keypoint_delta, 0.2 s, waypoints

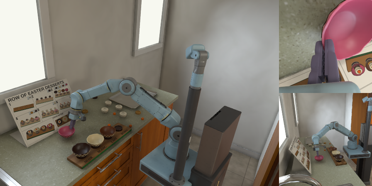R -368 831 1165, -19 92 -34, -45 -39 -81, 1. Base. Camera 884, 3 43 90, 100 -7 0

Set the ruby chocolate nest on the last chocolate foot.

R511468503498498496502502503 B500500500
